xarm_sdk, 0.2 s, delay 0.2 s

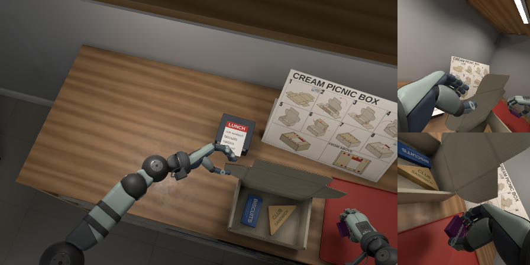R 548 -254 983, 6 -12 -99, 89 46 0, 37, tips 13 11 104, 18 61 105, 3 61 105, -10 60 102. L 604 125 1121, -14 -94 -32, -98 17 -7, 27, tips 13 -20 104, 18 -59 106, 4 -60 105, -10 -60 102. Base. Camera 353 148 1952, 36 9 -93, 25 -97 0
right.set_servo_cartesian([548.4, -254.2, 983.3, -179.8, 7.8, 117.2])
right.set_gripper_position(391)
right.move_thumb(12.9, 11.3, 104.3)
right.move_index(17.9, 60.9, 105.4)
right.move_middle(3.2, 61.2, 105.2)
right.move_ring(-10.2, 59.8, 101.9)
left.set_servo_cartesian([603.8, 125.5, 1121.1, -168.3, -70.9, -110.8])
left.set_gripper_position(284)
left.move_thumb(13.0, -19.8, 104.2)
left.move_index(17.5, -58.9, 105.6)
left.move_middle(3.8, -59.8, 105.1)
left.move_ring(-10.2, -60.4, 101.9)
base.move(0.0, 0.0, 0.0)

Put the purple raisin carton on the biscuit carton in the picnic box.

right.set_servo_cartesian([538.3, -205.6, 983.5, -180.0, 7.4, 134.0])
right.set_gripper_position(238)
right.move_thumb(12.7, 24.2, 102.5)
right.move_index(17.7, 54.1, 104.2)
right.move_middle(3.3, 57.5, 104.1)
right.move_ring(-10.8, 57.9, 101.4)
left.set_servo_cartesian([620.5, 115.6, 1144.2, -180.5, -80.0, -89.8])
left.set_gripper_position(281)
left.move_thumb(12.0, -19.8, 104.2)
left.move_index(17.5, -58.9, 104.6)
left.move_middle(3.8, -59.3, 105.2)
left.move_ring(-10.2, -60.1, 101.9)
base.move(0.0, -0.1, 0.0)
